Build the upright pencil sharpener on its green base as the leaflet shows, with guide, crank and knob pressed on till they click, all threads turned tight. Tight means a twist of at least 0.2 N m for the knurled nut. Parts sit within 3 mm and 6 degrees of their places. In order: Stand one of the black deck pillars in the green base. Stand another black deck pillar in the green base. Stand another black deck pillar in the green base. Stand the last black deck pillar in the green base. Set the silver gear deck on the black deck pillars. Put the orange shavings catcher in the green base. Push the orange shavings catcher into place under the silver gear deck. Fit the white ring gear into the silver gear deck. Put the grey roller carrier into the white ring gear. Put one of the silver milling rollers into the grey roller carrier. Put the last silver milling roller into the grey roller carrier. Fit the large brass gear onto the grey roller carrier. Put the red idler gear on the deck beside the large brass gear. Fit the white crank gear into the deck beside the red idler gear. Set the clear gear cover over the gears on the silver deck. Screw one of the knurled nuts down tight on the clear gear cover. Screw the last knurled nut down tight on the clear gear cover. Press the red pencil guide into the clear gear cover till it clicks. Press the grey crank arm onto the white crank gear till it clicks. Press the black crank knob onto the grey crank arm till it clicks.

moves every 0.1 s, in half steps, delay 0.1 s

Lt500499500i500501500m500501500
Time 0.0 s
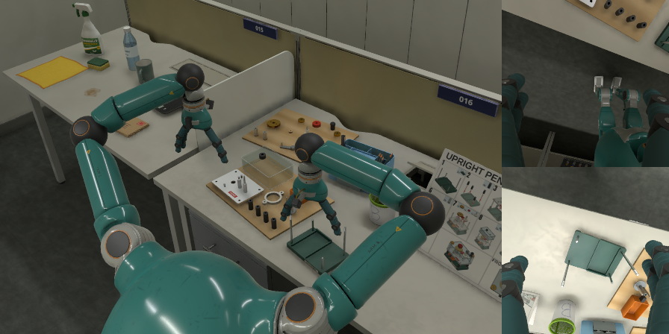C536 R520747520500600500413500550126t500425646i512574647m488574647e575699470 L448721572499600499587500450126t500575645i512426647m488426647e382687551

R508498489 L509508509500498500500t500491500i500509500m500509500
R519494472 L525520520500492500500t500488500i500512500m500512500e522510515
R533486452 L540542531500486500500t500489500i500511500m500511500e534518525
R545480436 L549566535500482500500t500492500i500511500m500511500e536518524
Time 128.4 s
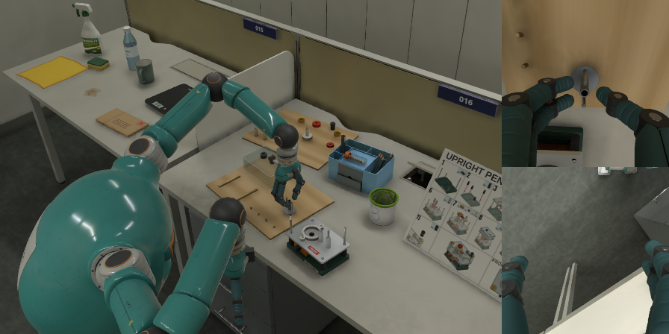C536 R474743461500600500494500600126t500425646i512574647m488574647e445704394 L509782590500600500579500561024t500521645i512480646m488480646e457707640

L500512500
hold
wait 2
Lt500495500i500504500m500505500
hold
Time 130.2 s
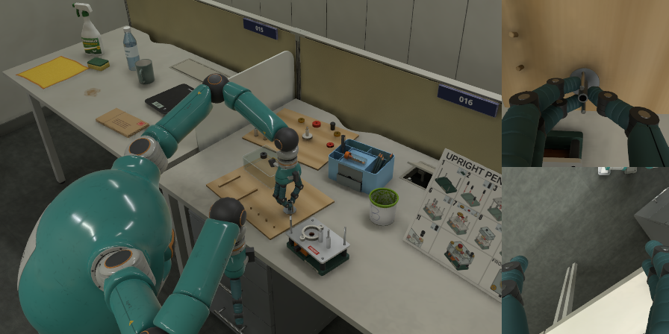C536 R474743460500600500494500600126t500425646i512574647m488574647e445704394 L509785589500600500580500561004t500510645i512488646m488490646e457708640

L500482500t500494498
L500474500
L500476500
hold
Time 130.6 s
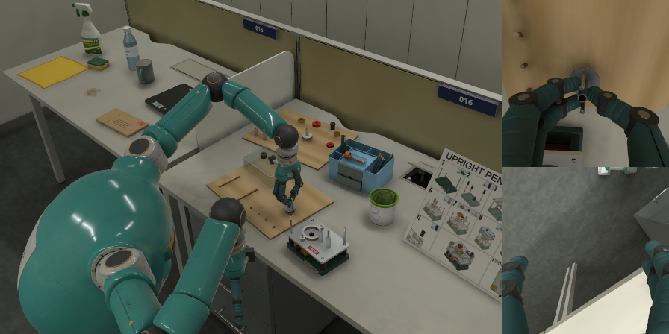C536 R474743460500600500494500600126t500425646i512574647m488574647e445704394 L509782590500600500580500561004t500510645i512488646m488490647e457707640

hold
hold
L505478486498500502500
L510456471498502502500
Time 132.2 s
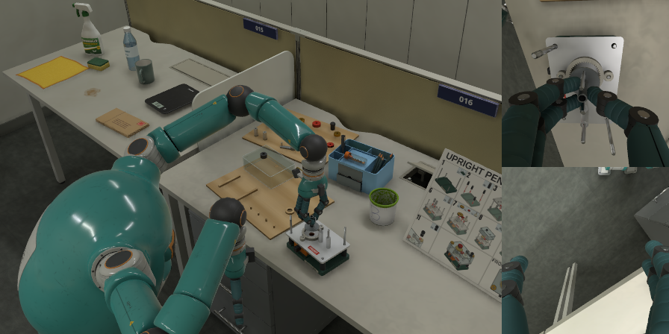C536 R474743460500600500494500600126t500425646i512574647m488574647e445704394 L524768550497600496584504554004t500510645i512488646m488490647e478703609

hold
Li500504499m500506498
hold
L502502500498500500500
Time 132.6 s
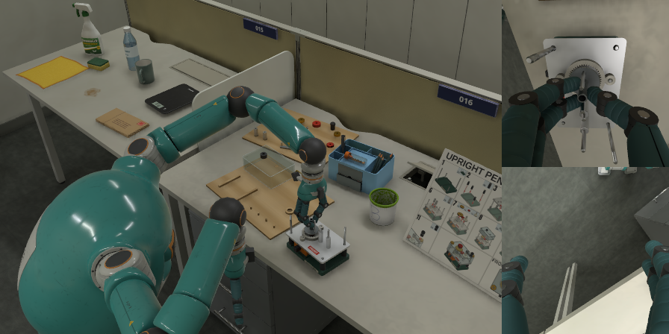C536 R474743460500600500494500600126t500425646i512574647m488574647e445704394 L524770550498600496584504554004t500510645i512488646m488490647e478704609

L502506498
L500506498
L500504500
L500504500
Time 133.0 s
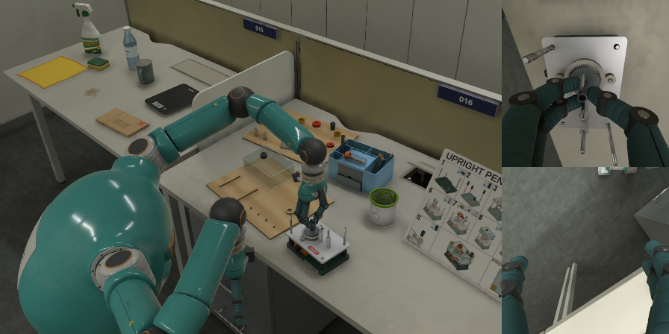C536 R474743461500600500494500600126t500425646i512574647m488574647e445704394 L524771550498600495584505554004t500510645i512487646m488491647e478705609

L500504500
L500504500
L500504500
L500504500e500498498
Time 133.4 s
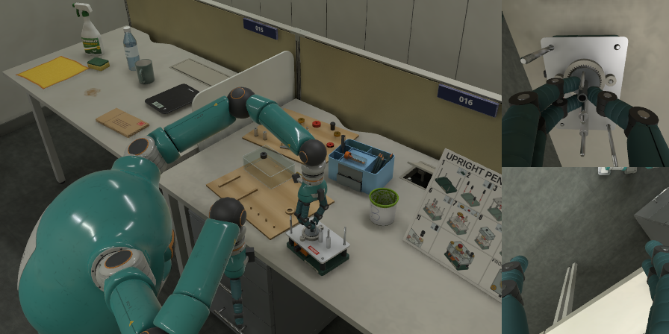C536 R474743460500600500494500600126t500425646i512574647m488574647e445704394 L524772550498600495584504554004t500510645i512487646m488491647e478705609

L500506500e500498498
L500506500e500498498
L500506500
L500508500
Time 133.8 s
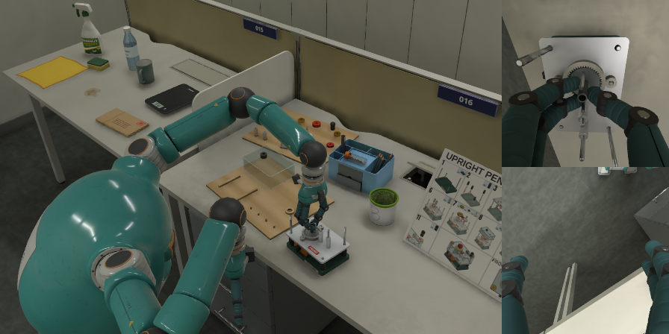C536 R474743460500600500494500600126t500425646i512574647m488574647e445704394 L524773550497600495584505554004t500510645i512487646m488491647e478705609

L500510500
hold
hold
L500500500
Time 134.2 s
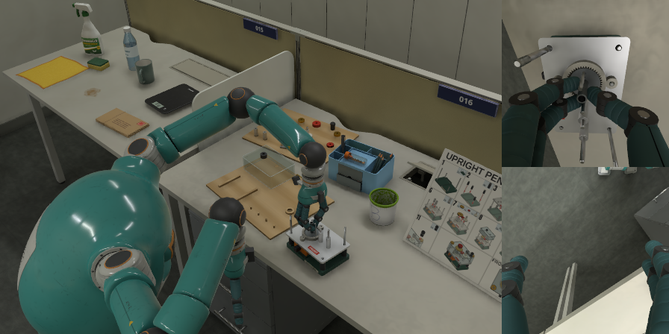C536 R474743460500600500494500600126t500425646i512574647m488574647e445704394 L524774549498600495584504554003t500509645i512487646m488491647e478705609

L500490500t500495498i500506498m500504498
L500484500
L500482500
L500488500
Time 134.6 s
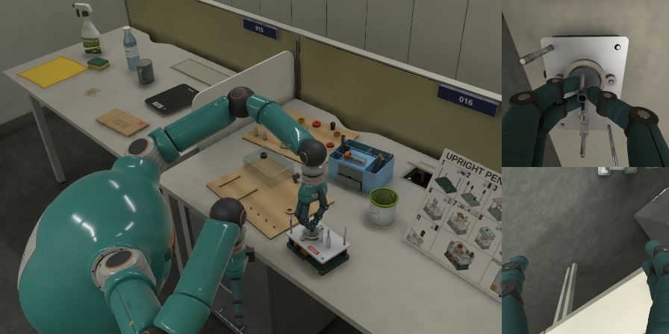C536 R474743460500600500494500600126t500425646i512574647m488574647e445704394 L524771549498600495584505554004t500510645i512488646m488490647e478704609

hold
hold
hold
L500500500502504502500
L500502500504506502500
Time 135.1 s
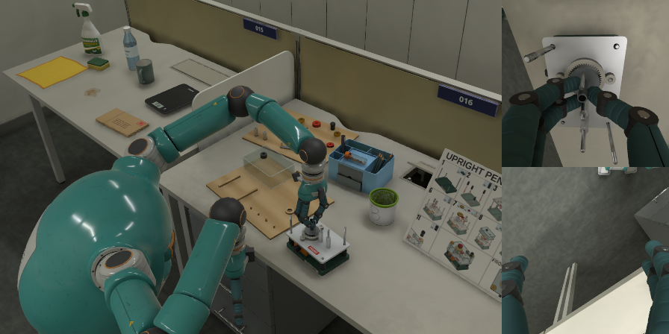C536 R474743460500600500494500600126t500425646i512574647m488574647e445704394 L524770549498600495584505554004t500510645i512488646m488490646e478704609

L500504500
L500506500502500500500
hold
L500504500
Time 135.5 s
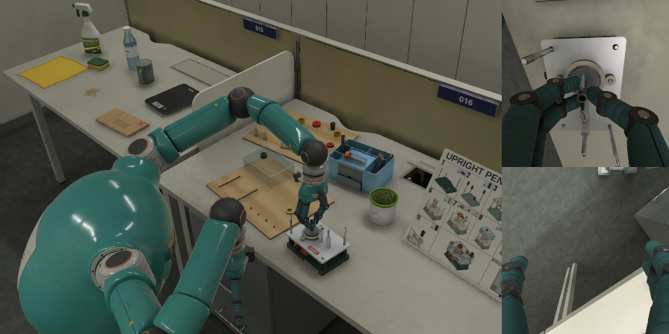C536 R474743461500600500494500600126t500425646i512574647m488574647e445704394 L524771549496600498585504552004t500510645i512488646m488490646e478704608

L500504500
L500504500
L500504500
L500504500
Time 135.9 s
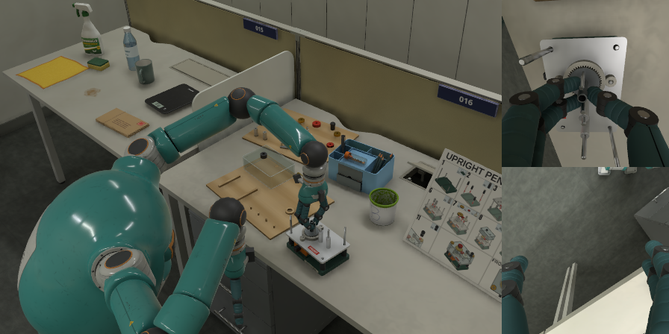C536 R474743460500600500494500600126t500425646i512574647m488574647e445704394 L524772549496600498585504552004t500510645i512488646m488490646e479704608

L500506500
L500508500
L500508500
L500508500
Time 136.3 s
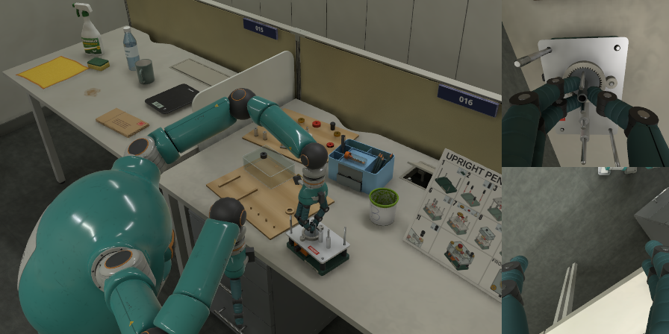C536 R474743460500600500494500600126t500425646i512574647m488574647e445704394 L524774549496600498585504552004t500510645i512488646m488490646e479705608

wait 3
Lt500498499i500503499m500503499
Lt500499500i500501500m500501500
Lt500501500i500498500m500498500
Lt500503500i500497500m500497500
Lt500504500i500496500m500496500
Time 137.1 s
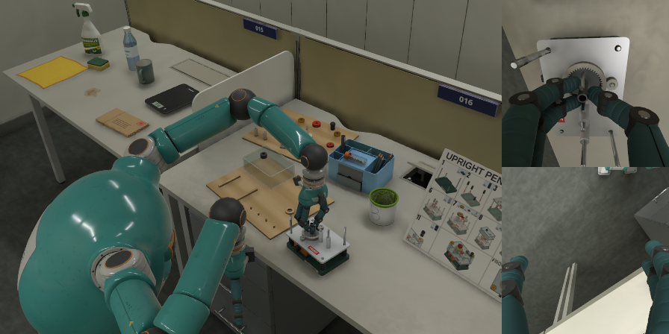C536 R474743460500600500494500600126t500425646i512574647m488574647e445704394 L524774549496600498585504552005t500511646i512487647m488489647e479705608

Lt500509500i500493500m500492500
Li500495500
Li500497500
hold
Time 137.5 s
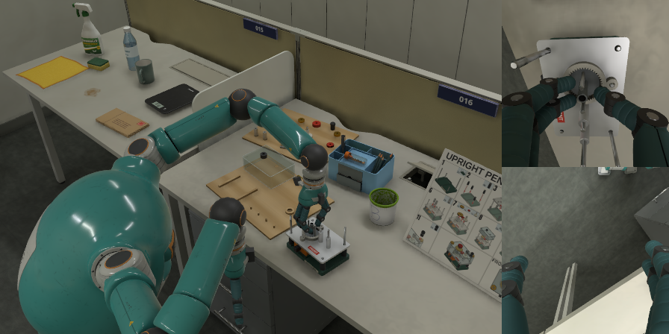C536 R474743460500600500494500600126t500425646i512574647m488574647e445704394 L524774549496600498585504552021t500519646i512481647m488482647e479705608

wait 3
L500490500
L500470500
L497448510500498500500
L494432528500494500500
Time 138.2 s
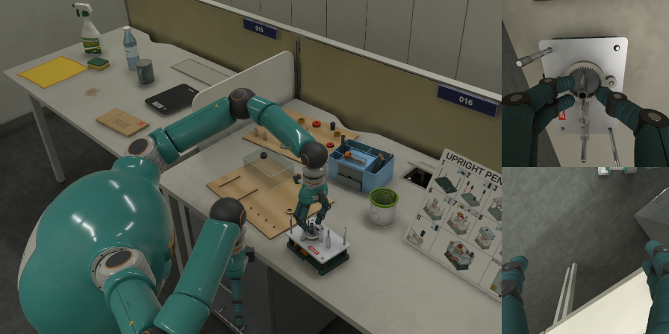C536 R474743460500600500494500600126t500425646i512574647m488574647e445704394 L524773550496600498585504552023t500520645i512481647m488481647e479704608

L488438555500488500500
L481458585500480500500
L478480605500476500500e450484576
L477490609502476500500
